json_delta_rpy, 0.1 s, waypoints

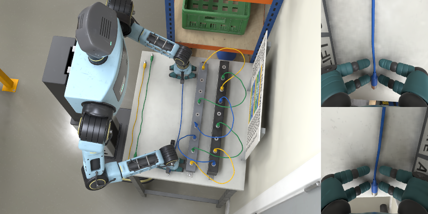R 315 -225 -8, 0 0 -100, 100 -4 0, 15, tips 19 -16 109, 19 16 109, -19 15 109, -19 -16 109. L 316 226 -8, 0 0 -100, -100 -8 0, 14, tips 19 15 108, 19 -16 108, -19 -16 108, -19 15 108. Base. Camera 406 -585 1849, -9 32 -94, 99 14 -4

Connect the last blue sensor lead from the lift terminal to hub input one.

{"right": {"position": {"x": 0.9, "y": 0.2, "z": -2.2}, "rotation": {"roll": 0.0, "pitch": 0.2, "yaw": 0.3}, "grip": 0.04, "thumb": {"thumb_x": 0.0, "thumb_y": 6.1, "thumb_z": 0.0}, "index": {"index_x": 0.0, "index_y": -6.3, "index_z": 0.0}, "middle": {"middle_x": 0.0, "middle_y": -6.3, "middle_z": 0.1}, "ring": {"ring_x": 0.0, "ring_y": 6.1, "ring_z": 0.0}}, "left": {"position": {"x": 0.4, "y": 0.2, "z": -3.2}, "rotation": {"roll": -0.2, "pitch": 0.3, "yaw": -0.6}, "grip": 0.05, "thumb": {"thumb_x": 0.0, "thumb_y": -5.1, "thumb_z": 1.0}, "index": {"index_x": 0.0, "index_y": 5.2, "index_z": 1.0}, "middle": {"middle_x": 0.0, "middle_y": 5.1, "middle_z": 1.0}, "ring": {"ring_x": 0.0, "ring_y": -5.2, "ring_z": 1.0}}, "base": {"forward": 0.9, "left": 0.4, "turn_left": 0.0}}
